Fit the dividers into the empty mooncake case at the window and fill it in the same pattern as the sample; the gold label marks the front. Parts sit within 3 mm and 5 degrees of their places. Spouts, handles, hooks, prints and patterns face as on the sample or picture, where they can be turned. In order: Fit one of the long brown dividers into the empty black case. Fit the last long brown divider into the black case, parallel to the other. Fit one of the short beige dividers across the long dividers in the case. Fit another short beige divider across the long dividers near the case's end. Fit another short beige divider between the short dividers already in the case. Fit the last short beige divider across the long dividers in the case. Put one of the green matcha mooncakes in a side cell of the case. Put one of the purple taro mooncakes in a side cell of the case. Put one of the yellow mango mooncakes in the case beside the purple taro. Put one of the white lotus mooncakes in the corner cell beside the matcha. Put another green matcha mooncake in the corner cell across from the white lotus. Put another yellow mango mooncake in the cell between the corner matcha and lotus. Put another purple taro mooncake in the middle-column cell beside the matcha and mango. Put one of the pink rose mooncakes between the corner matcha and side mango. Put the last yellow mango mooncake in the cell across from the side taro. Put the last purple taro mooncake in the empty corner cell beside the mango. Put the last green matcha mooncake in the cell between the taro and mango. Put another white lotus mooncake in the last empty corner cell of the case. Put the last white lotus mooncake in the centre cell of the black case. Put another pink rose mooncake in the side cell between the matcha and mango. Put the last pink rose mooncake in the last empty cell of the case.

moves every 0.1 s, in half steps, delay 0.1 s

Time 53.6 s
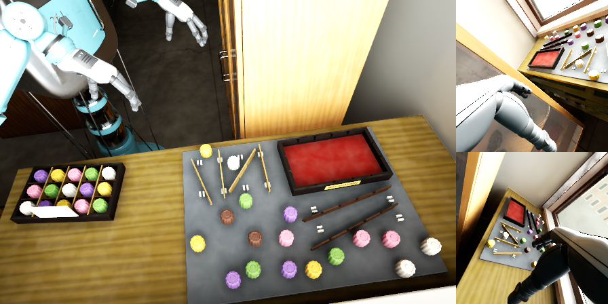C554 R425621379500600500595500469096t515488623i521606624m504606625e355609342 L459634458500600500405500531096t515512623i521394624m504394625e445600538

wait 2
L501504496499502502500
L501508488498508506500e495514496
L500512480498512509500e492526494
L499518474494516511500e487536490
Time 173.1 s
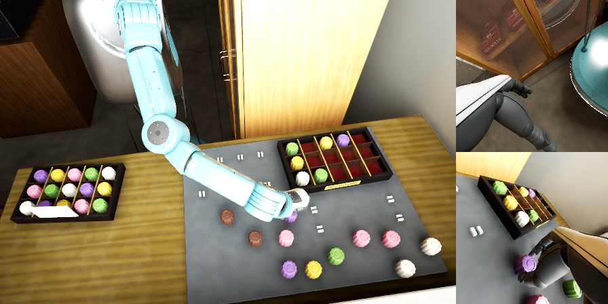C554 R533695335500600500590500544020t515522625i515570625m506544573e455636361 L389787565468594490411466471096t515512623i521394624m504394625e364665556

R500486500m500500497
R500468500
R502454504t500506499m500500497
R513444522500492500500
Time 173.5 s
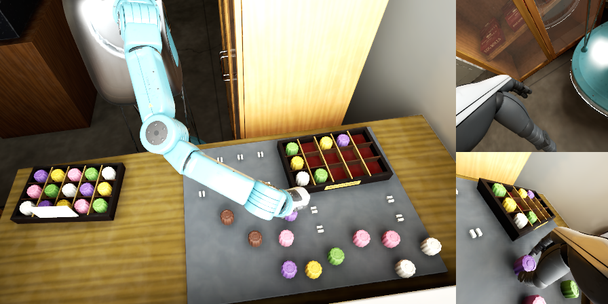C554 R533692335500600500590500544019t515522625i515569626m506544569e454635360 L389787565468594490411466471096t515512623i521394624m504394625e364665556

R525442544500482500500
R537456563500476500500
R544476578502474501500
R547490583502474501500e538486506
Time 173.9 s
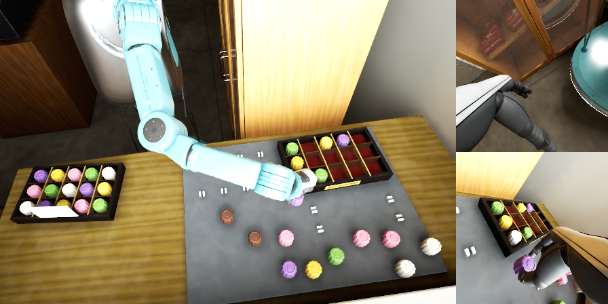C554 R539681346500600500583500556019t515522624i515569626m506544567e458630359 L389787565468594490411466471096t515512623i521394624m504394625e364665556

R549496585500476500500
R549500585501476498500
R546502585501474498500
R544506578501476498500
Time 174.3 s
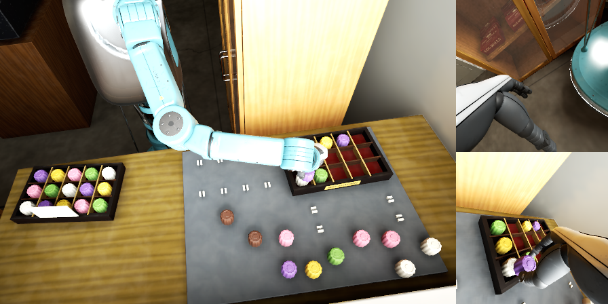C554 R550680364500600500571500570019t515522624i515569626m506544567e468630362 L389787565467594490411466471096t515512623i521394624m504394625e364665556

R540508570501480498500
R530510553500484500500
R521512536500488500500
R510510517
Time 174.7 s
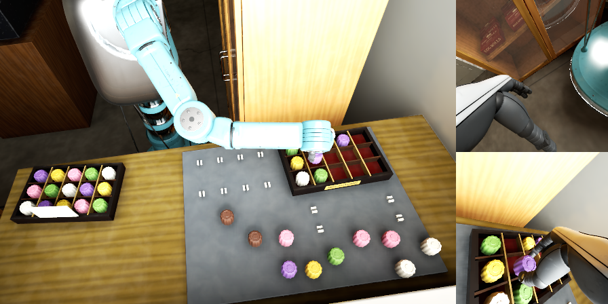C554 R557682377500600499561501579019t515522624i515569626m506544567e476633368 L389787565467594490411466471096t515512623i521394624m504394625e364665556

R504504505501498498500
hold
hold
R498516499498502499500
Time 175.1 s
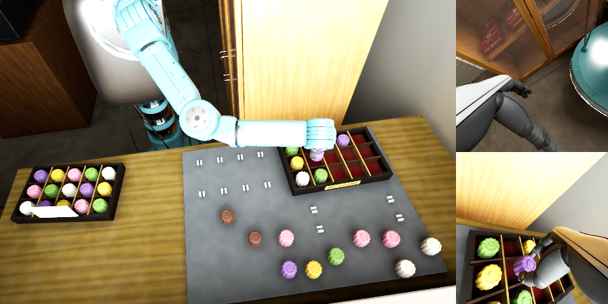C554 R558683379500600500559500581019t515522624i515569626m506544567e477633369 L389787565468594490411466471096t515512623i521394624m504394625e364665556

R498530499496502499500
R497538500
R500536500
R500528500
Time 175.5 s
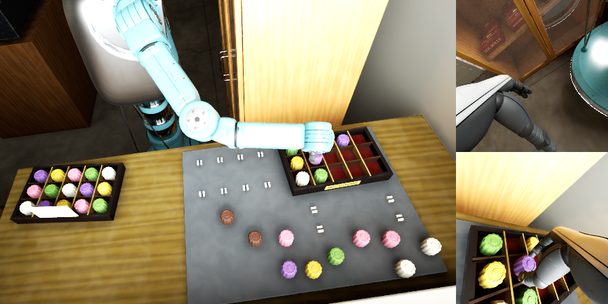C554 R557689378501600498560501580019t515522624i515569626m506544567e476636370 L389787565468594490411466471096t515512623i521394624m504394625e364665556

R500516500
R500506500
R500502500
hold
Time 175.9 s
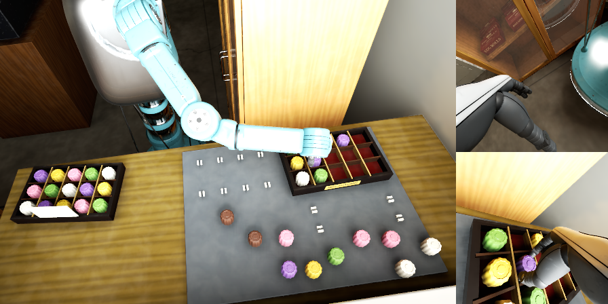C554 R558692378501600498560501580019t515522624i515569626m506544567e477637371 L389787565468594490411466471096t515512623i521394624m504394625e364665556

hold
Rt500503499i500497499
R500498500t501500500i500499500
Rt500499500i500501500
Rt500499500i500502500
Rt500498500i500502500
